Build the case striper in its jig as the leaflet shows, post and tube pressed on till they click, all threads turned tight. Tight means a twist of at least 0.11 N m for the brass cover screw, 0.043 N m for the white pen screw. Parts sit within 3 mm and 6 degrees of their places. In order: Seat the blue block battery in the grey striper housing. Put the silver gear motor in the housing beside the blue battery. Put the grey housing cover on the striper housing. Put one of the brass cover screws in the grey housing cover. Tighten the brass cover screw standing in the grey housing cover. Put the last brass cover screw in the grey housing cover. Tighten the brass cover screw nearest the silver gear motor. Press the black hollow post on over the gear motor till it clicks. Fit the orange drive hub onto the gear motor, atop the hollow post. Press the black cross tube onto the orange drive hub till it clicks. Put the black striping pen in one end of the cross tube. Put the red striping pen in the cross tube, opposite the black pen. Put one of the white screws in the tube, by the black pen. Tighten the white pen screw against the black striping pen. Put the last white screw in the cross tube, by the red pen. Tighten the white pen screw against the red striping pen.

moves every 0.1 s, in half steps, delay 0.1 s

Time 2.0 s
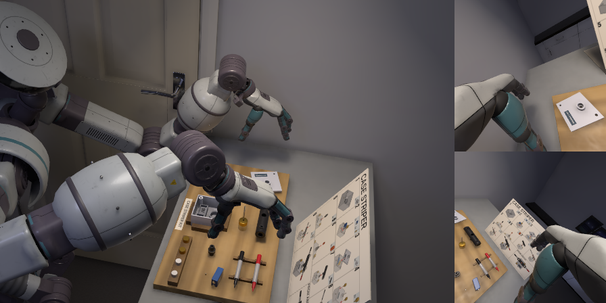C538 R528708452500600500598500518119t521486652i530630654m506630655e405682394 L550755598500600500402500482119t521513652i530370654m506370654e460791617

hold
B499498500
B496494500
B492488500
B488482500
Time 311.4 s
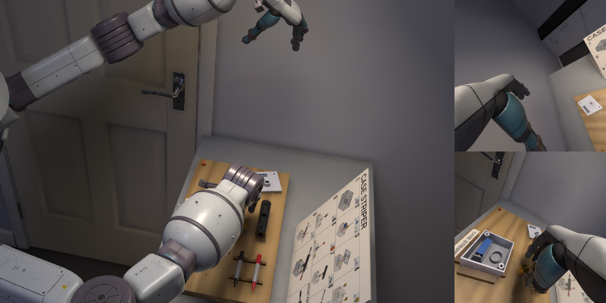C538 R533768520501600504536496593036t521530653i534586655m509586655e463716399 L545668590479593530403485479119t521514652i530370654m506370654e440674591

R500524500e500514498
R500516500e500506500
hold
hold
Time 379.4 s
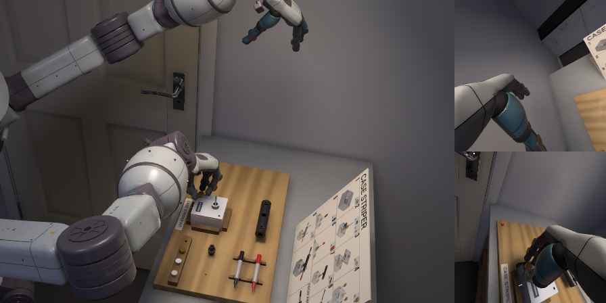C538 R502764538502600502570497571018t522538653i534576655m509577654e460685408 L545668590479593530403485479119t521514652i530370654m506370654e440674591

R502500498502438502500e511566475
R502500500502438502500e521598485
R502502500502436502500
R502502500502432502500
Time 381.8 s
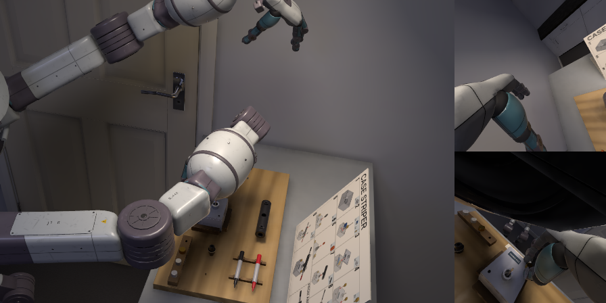C538 R503765538496600500400496495010t522542654i534572655m509573655e475716451 L545668590479593530403485479119t521514652i530370654m506370654e440674591

R500504500500522500500i499494499m500500499
R500504498502546500500t500507498i499499499m500497499e499500451
R500504498502574500500t502511497i499498498m500494498
R500504498502598500500t503514496i499496498m500493497e489504390
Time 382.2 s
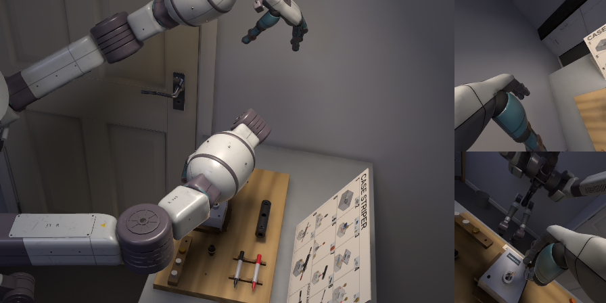C538 R503765538497600501401496510008t520541653i534568655m509573655e475717447 L545668590479593530403485479119t521514652i530370654m506370654e440674591

R498504498502610502500e480498372
R498504498504612503500m499493498
R498504498504608501500e467478378
R498504498504604501500
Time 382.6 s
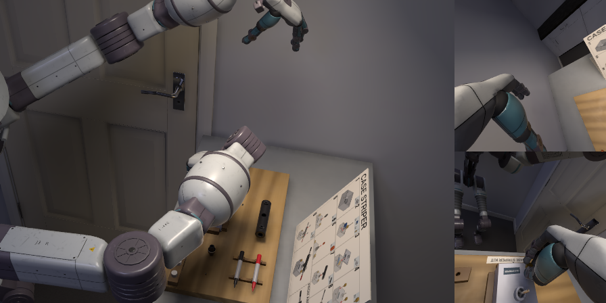C538 R503765538497600502432497573007t521544653i534569655m509573654e472715425 L545668590479593530403485479119t521514652i530370654m506370654e440674591

R498504500504594501500e463450412
R498504500504584501500
R498504500504578499500
R498504498502570498500e469422470
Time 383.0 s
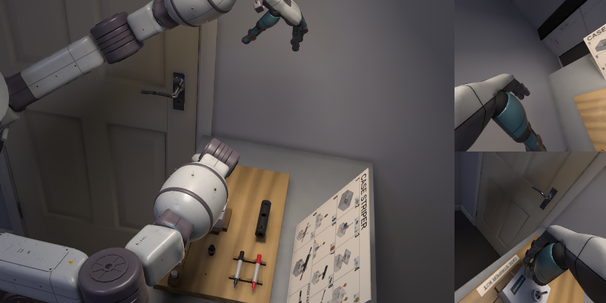C538 R503765538499600503492497600006t521544653i534569655m509572655e465705408 L545668590479593530403485479119t521514652i530370654m506370654e440674591

R498504498502564498500
R500504500502560500500
R500504500502560500500e484446507
R500504500500560500500e497484506
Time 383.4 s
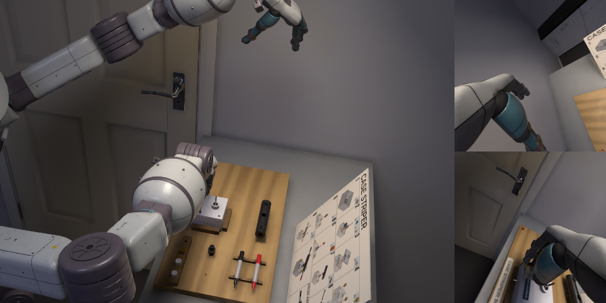C538 R502765538500600504538497593006t520544653i534569655m509572655e460690405 L545668590479593530403485479119t521514652i530370654m506370654e440674591

R500504500500562498500t504510498i498494498m500493497e509520506
R500504500500564498500e519542509
R502504500500572498500e526546527
R502502500498586500500
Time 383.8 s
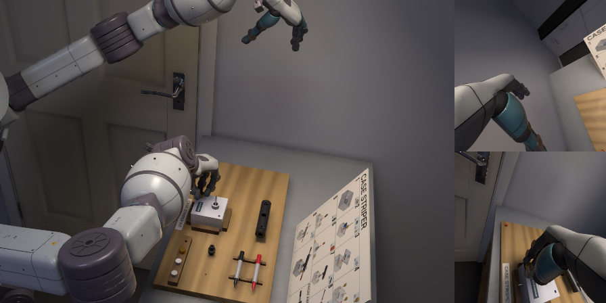C538 R502765538501600503573497568006t520544653i534569655m509573655e461691406 L545668590479593530403485479119t521514652i530370654m506370654e440674591

R502502500498596500500
R502502500498606500500
R502504500498610500500t506511497i499497499e525476620
R502504500496612499500e516460635
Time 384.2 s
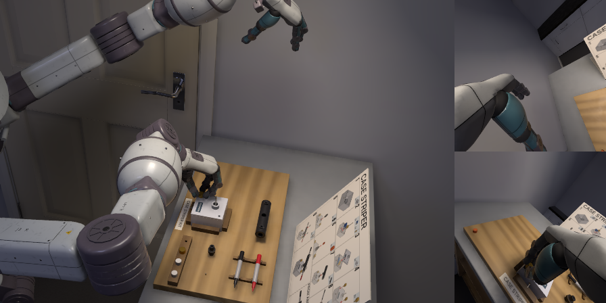C538 R502765538502600502599498511006t519544653i534567654m509573655e466692420 L545668590479593530403485479119t521514652i530370654m506370654e440674591

R502502498496612499500e511468632
R500504498496614501500e500464632
R499506496496608501500i500502500m499491496e497474617
R499504496496588501500
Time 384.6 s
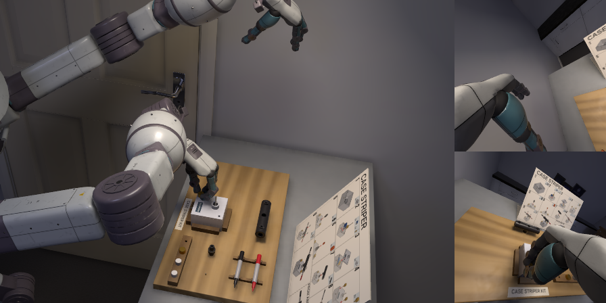C538 R503765539502600501578499437005t523544654i533564653m509574655e469686445 L545668590479593530403485479119t521514652i530370654m506370654e440674591

R497504495496560501500e498496558
R497504495498532502500t500511497i500504502
Rm499490496
hold
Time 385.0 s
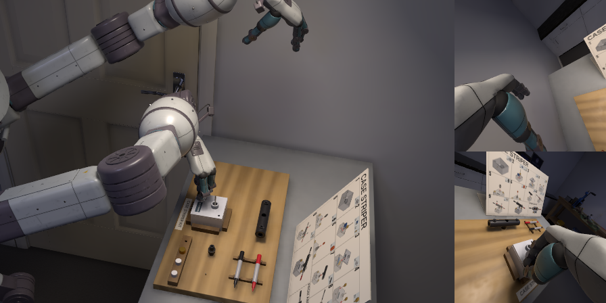C538 R503765539502600498542497409005t524544653i533565653m509574655e468684458 L545668590479593530403485479119t521514652i530370654m506370654e440674591

Rt499511496i500499499
R498502498500498502500t499507498i500499500m500494498
R498502498500492500500t500502500m500499500
R498498498500482500500t500499500i500501500m500501500
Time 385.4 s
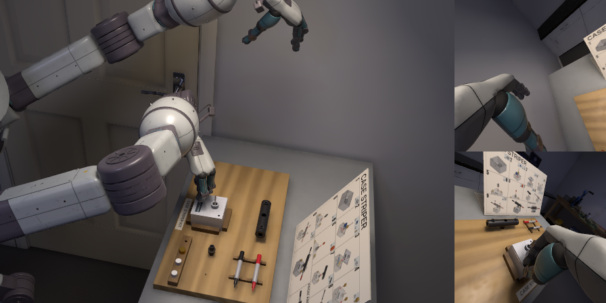C538 R503765539501600498541497409006t524543654i533566654m509573655e468684458 L545668590479593530403485479119t521514652i530370654m506370654e440674591

R498496498500466500500e494482477
R496494497500446502500i500502500m500501500
R496496497500422502500t499500500m500502500
R497498495500402502500t499497500i500504500m500504500e491488405
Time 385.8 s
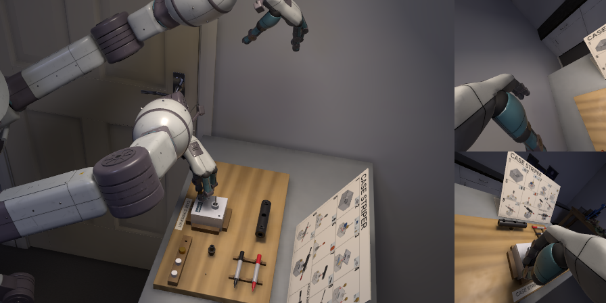C538 R503764538502600498565497424010t525541654i534568654m509574655e467681454 L545668590479593530403485479119t521514652i530370654m506370654e440674591

R499500496500392502500t498496499i500509500e486488388
R499500496502390500500t497496499i500509500
R498498498502390500500t497499499i500505500e483518367
R498500498502392500500t498501500
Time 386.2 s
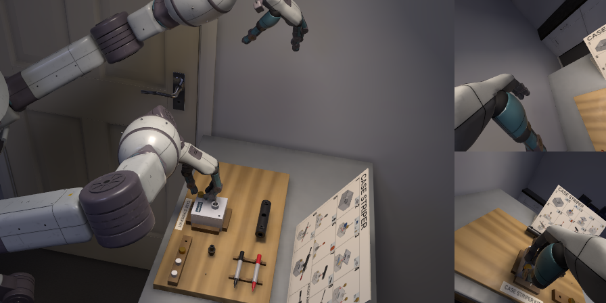C538 R502764538503600499599497488020t523537653i534577654m509578655e465680434 L545668590479593530403485479119t521514652i530370654m506370654e440674591

R498500498502396500500m500499499e480536385
R498502498504402501500e479534401
R500500498504414501500i500499501e480518429
R502498498504424501500
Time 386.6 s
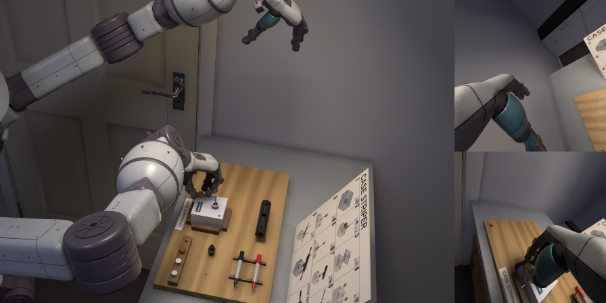C538 R502764538502600501584497555018t521538653i534578654m509577654e462686412 L545668590479593530403485479119t521514652i530370654m506370654e440674591

R500498498504430501500
R502500498504436501500e499536471
R502500500502442500500
R502498500502458500500
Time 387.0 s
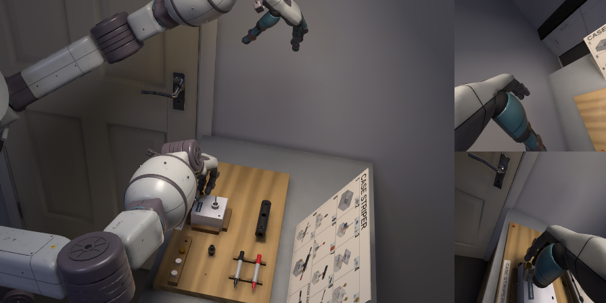C538 R502764537501600503550497586018t521539653i534577655m509577654e460691404 L545668590479593530403485479119t521514652i530370654m506370654e440674591

R500498500502478500500
hold
hold
Ri500498499m500501500
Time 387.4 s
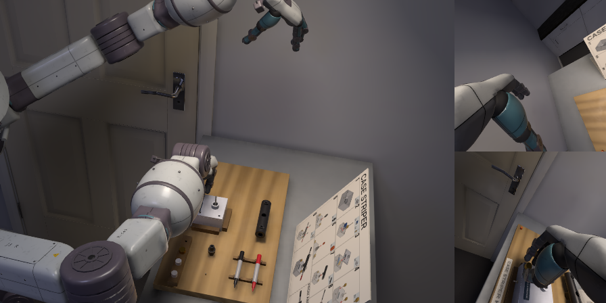C538 R502764537501600504537496593017t521539653i533577655m509577654e461695403 L545668590479593530403485479119t521514652i530370654m506370654e440674591

R502504500t500504500i500495499m500497500
R502508500t500505500i500495500m500496500
R500508500t500505500i500496500
Rt500505500i500502500m500496500
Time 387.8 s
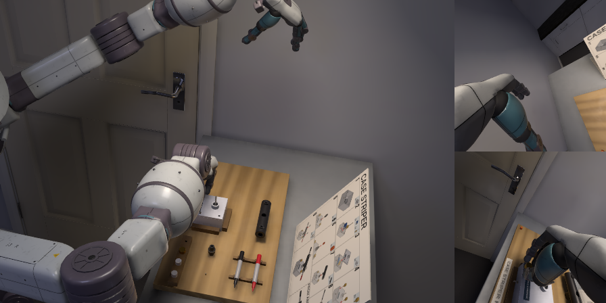C538 R503764538501600504537496593011t521541653i534573655m509574654e461696403 L545668590479593530403485479119t521514652i530370654m506370654e440674591

Rt500501500m501496501
R502508500500504500500t501504499i499496499m500499500
R502508500500522500500t501511496i499492498m500497497e495476505
R500508500500542500500t501518494i499490498m499494496e494462513
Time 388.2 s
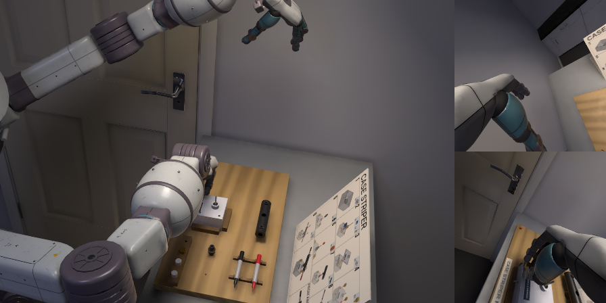C538 R503764537501600504539496592009t521543654i534573655m509572655e461696403 L545668590479593530403485479119t521514652i530370654m506370654e440674591

R498508502500558500500t502519494i498490497m499493497e501488508
R500506502500566500500e514530511
R502506502500570500500i498490497e521542518
R502506502500578500500t506517495m500493497
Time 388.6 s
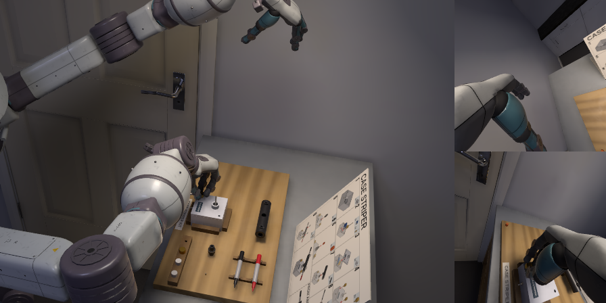C538 R502765538501600503573497569005t517546652i534571654m508571654e461694405 L545668590479593530403485479119t521514652i530370654m506370654e440674591

R502506502498588500500t508517495
R501504504498598498500e524468594
R504504503498606498500e524464616
R504504503498610500500t510517495
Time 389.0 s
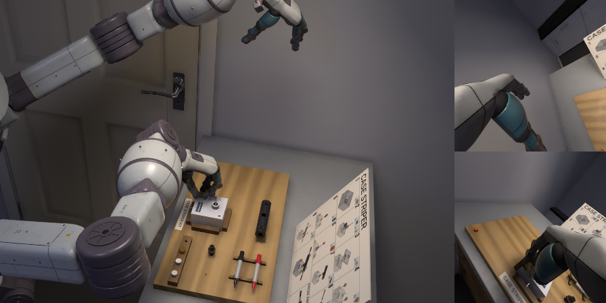C538 R502765538502600503599498513003t516546652i534569654m508571654e466694416 L545668590479593530403485479119t521514652i530370654m506370654e440674591

R504504501496612501500t512517494e521486630
R502506500496612501500e512480634
R502506498496612499500t514517495i498496498m500491496e496454633
R500504498496602499500e487450616
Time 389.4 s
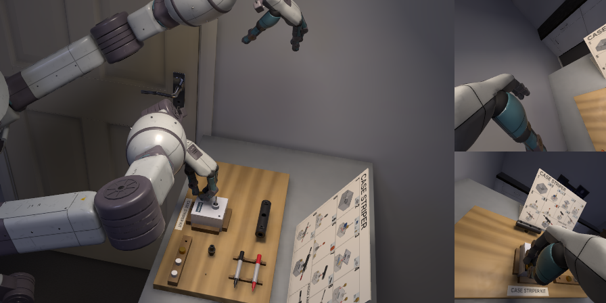C538 R502765539501600500580499440002t513547651i534567654m509573654e469689440 L545668590479593530403485479119t521514652i530370654m506370654e440674591

R500504498496582499500t517516495i498495498m499490495
R501504496496554501500e499502551
Rt515516495m499487494
hold
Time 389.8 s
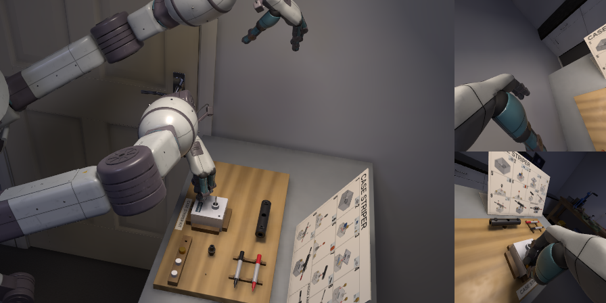C538 R502765539501600498543498410003t516547652i534566653m508574654e468684457 L545668591479593530403485479119t521514652i530370654m506370654e440674591

hold
hold
R498506498500520500500e492482523
R498506500500540500500e489478541
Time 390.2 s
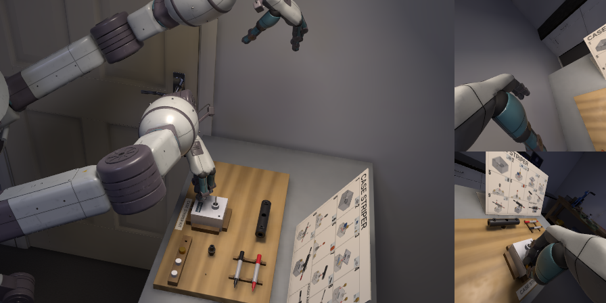C538 R502765539501600498542498409003t516547652i534566653m509574654e468684458 L545668590479593530403485479119t521514652i530370654m506370654e440674591

R496504499498562502500e489486549
R498504500498574502500e490494553
R500504500500570502500t504516494i499500500m499487494e490492545
R498504500500554502500t501515494i499501500m500489495e480472543
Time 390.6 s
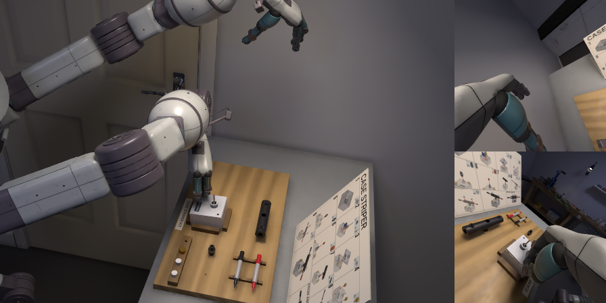C538 R502765539500600497500497400001t528548652i533564652m508574654e466680467 L545668590479593530403485479119t521514652i530370654m506370654e440674591

R498504502500530500500t500514495i499500500m499486494e479468535
hold
hold
R498504502t500514495
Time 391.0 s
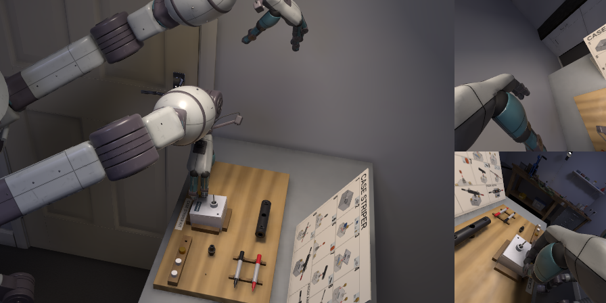C538 R503765539500600497482497402001t527548652i532564652m508574654e462675474 L545668590479593530403485479119t521514652i530370654m506370654e440674591

Rt500511496m500489495
R498502502500496500500t500504499m500496499
R498500500500486500500t501500500m500501500
R498496498500470500500t500499500i500501500
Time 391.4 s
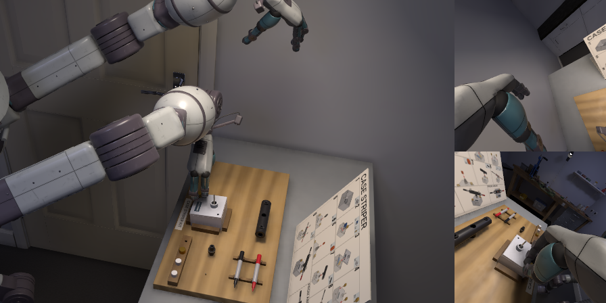C538 R503765539500600497484497401002t527547653i532564652m508575655e462675474 L545668590479593530403485479119t521514652i530370654m506370654e440674591

R496494497502452502500i500501500m500501500
R496492497502428502500t500499500i500502500m500501500e489466461
R494494497502406500500t499498500i500503500m500503500e497476438
R494496497502396500500t499497500i500504500m500502500e511500408
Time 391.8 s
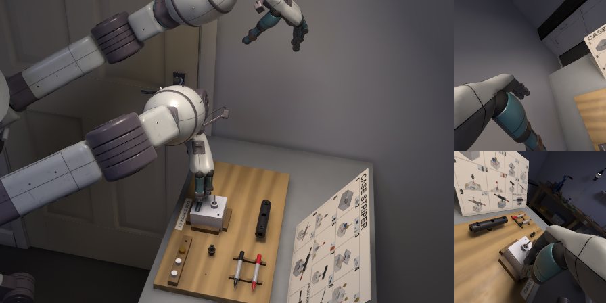C538 R503764539500600498524498403006t528545653i532567653m507577655e461672469 L546668590479593530403485479119t521514652i530370654m506370654e440674591

R497500495502392500500t499498499e521526386
R499502496502392498500t499499499i500501499m500498500
R498502498502392498500e511536374
R498498498502392498500t499501500
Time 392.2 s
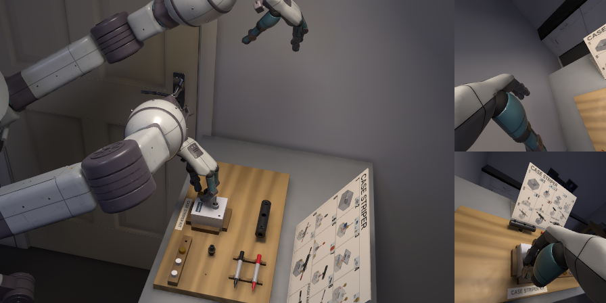C538 R502764538502600499584498445011t528542652i532570652m507577655e464673449 L545668590479593530403485479119t521514652i530370654m506370654e440674591

R499500496502392498500i500499500
R499498496504392499500
R499502496504394501500t499502500e484542377
R501502496504402501500
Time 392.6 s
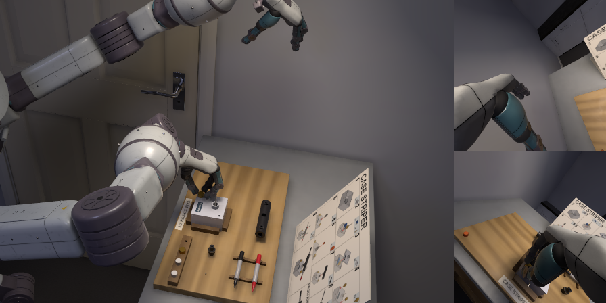C538 R502764538502600501598498517010t527543652i532570652m507576655e464681424 L545668590479593530403485479119t521514652i530370654m506370654e440674591

R500500498504410499500e482534418
R500502498504420499500i500498500
R501500496502428500500
R503502496502434500500
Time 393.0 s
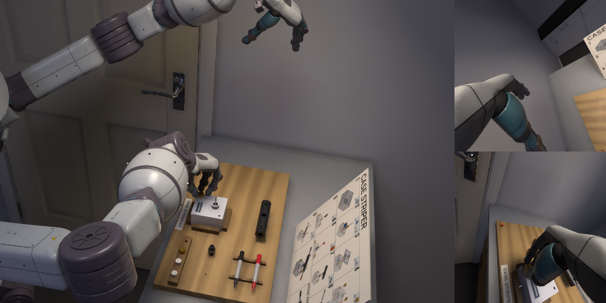C538 R502764538502600503571497570009t527544652i533569652m507576655e461688408 L545668590479593530403485479119t521514652i530370654m506370654e440674591

R502502498502436500500
R502502498504436501500i499498500e513578482
R502502500502434502500
R502502498502434502500
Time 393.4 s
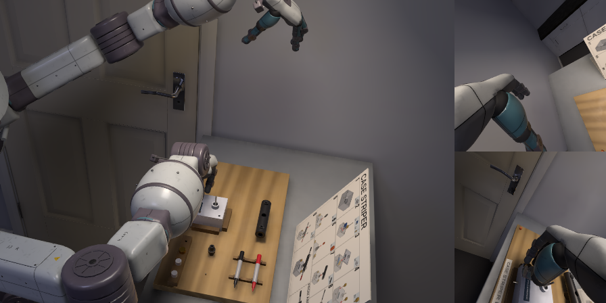C538 R502764538501600504533496594009t526544652i532569653m507576655e461698403 L545668590479593530403485479119t521514652i530370654m506370654e440674591

R502502500502430500500t500500499i500497499
R502502500500424500500
R502502500500420500500
R502502500500428502500e525540555
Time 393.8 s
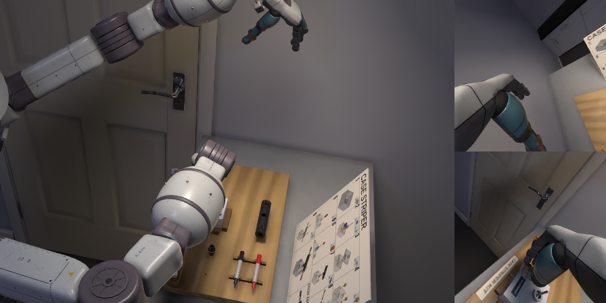C538 R502764538499600505483495598008t527544652i532568653m507576655e466713406 L545668590479593530403485479119t521514652i530370654m506370654e440674591

R502502500500444502500t500500501i500498499
R502500500500468500500
hold
Ri499499499
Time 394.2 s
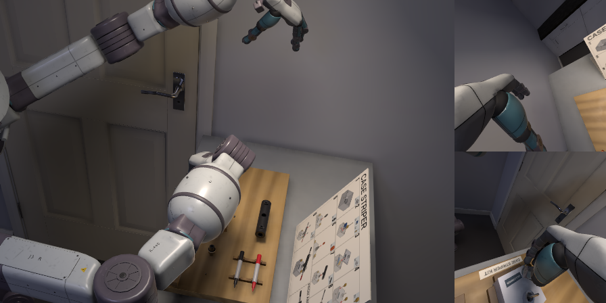C538 R503764538497600505452494588008t527543652i533568652m507576655e470719415 L545668590479593530403485479119t521514652i530370654m506370654e440674591

hold
Rt495497501i501504502m502498500
R500504500i501502503m502495500
R500506500498500500500m501495500
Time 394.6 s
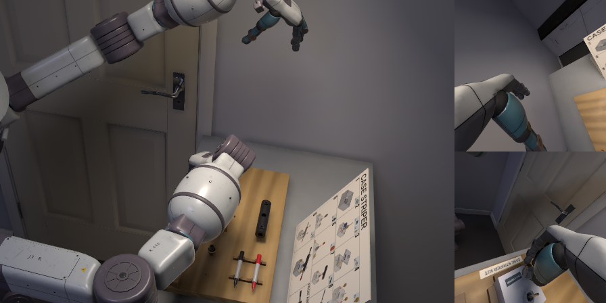C538 R503764537497600505452495588010t524542653i533570653m509575655e470719416 L545668590479593530403485479119t521514652i530370654m506370654e440674591

R500506498i500504501m500494500
R500504498t499506499i500498499m500498499
Rt500513497i499494498m499495497
R500504498500504500500t501519494i499490497m499492495
